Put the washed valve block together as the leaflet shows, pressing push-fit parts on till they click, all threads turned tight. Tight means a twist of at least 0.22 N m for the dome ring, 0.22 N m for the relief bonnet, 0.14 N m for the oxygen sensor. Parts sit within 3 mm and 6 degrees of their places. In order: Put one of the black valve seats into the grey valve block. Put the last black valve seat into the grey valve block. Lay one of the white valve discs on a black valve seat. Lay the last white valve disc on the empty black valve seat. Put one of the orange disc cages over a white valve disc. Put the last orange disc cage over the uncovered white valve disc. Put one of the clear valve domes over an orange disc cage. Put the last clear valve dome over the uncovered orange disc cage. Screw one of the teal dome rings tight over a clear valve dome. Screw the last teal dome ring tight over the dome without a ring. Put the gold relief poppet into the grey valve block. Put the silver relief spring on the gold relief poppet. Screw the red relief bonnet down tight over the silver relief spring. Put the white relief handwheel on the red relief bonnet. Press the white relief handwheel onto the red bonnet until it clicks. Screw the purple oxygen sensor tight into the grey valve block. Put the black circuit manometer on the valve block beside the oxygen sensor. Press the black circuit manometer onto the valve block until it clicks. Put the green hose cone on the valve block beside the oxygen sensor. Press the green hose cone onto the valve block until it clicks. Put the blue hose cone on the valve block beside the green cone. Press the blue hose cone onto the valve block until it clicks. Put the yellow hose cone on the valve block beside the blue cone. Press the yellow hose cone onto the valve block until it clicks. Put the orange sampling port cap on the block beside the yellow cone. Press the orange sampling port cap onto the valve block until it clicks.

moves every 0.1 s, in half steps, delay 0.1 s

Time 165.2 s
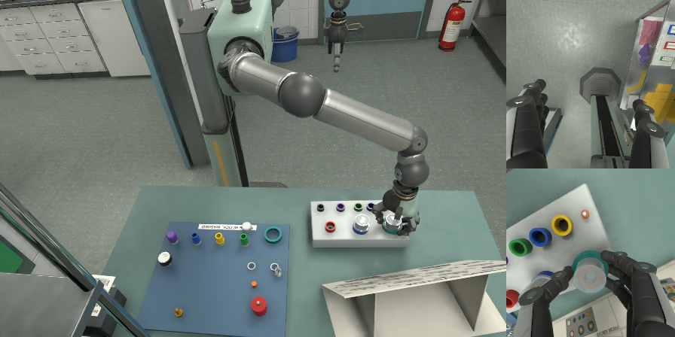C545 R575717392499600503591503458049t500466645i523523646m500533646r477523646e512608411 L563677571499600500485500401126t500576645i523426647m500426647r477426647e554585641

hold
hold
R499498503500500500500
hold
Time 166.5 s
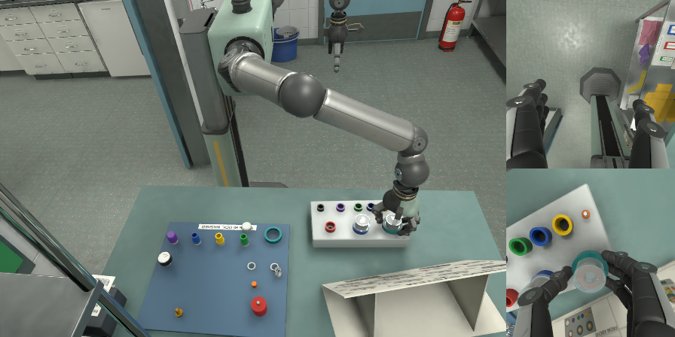C545 R575717392499600504591502459053t500464645i523525647m500534646r477524647e512608411 L563677570499600500485500401126t500576645i523426647m500426647r477426647e554585641

Rt500496500i500506500m500506500r500506500
Rt500491500i500515499m500509500r500515499
Ri500514500r500516500
Rt500496500i500509500m500503500r500510500
Rt500500499
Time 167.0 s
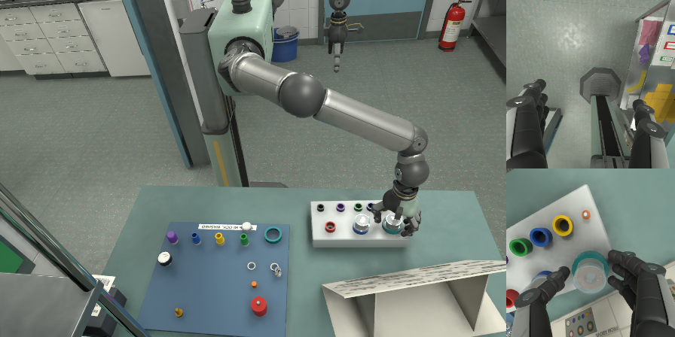C545 R575717392499600504591503459067t500457645i523537646m500542646r477537646e511608411 L563677570499600500485500401126t500576645i523426647m500426647r477426647e554585641

Rt500501500i500502500r500502500
R498486501500502500500t500499500i500503500r500502500
R498470501499504498500t500499500
R492448502497500499500
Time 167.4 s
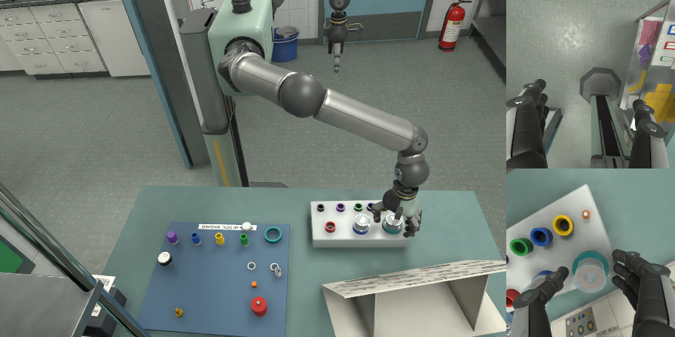C545 R575716392499600504591503458068t500457645i523541647m500543646r477541647e511607411 L563677570499600500485500401126t500576645i523426647m500426647r477426647e554585641

R479428503498492501500
R450438506500464500500
R415466507499424498500
R393490509497402499500
